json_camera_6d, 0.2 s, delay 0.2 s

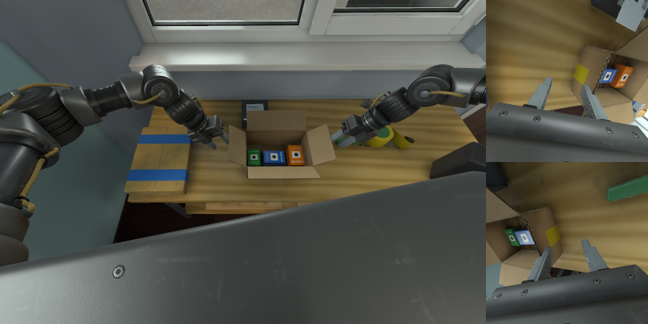R 343 -70 678, -42 42 81, 91 18 38, 54. L -81 -66 677, 42 41 81, 91 -20 -37, 54. Base. Camera 691, 0 -46 -89
{"right": {"position": [0.343, -0.070, 0.678], "rotation": [-0.014, -0.890, 0.456, 0.908, 0.180, 0.379], "gripper": 0.054}, "left": {"position": [-0.081, -0.066, 0.677], "rotation": [-0.012, -0.889, 0.459, 0.905, -0.205, -0.372], "gripper": 0.054}, "base": [0.000, 0.000, 0.000]}

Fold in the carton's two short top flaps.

{"right": {"position": [0.288, -0.078, 0.660], "rotation": [-0.011, -0.892, 0.452, 0.788, 0.270, 0.554], "gripper": 0.054}, "left": {"position": [-0.026, -0.075, 0.660], "rotation": [-0.013, -0.890, 0.456, 0.786, -0.291, -0.545], "gripper": 0.054}, "base": [0.000, 0.000, 0.000]}
